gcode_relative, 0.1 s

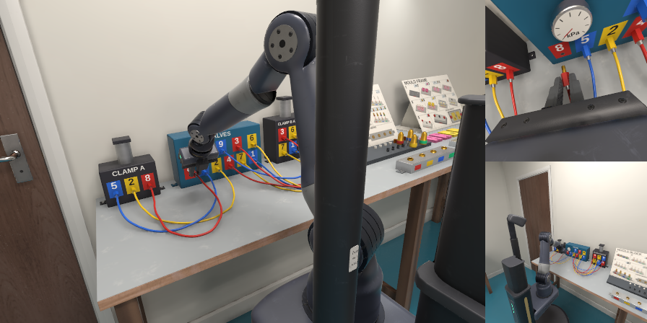R 571 133 82, 64 0 -76, 0 -100 -1, 15. Base. Camera -256 366 398, 85 -42 -33, -47 -88 -7

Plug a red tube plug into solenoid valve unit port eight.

G91 G1 X4.7 Y0.7 Z-7.1 A-0.1 B0.1 C0.0 S0.0
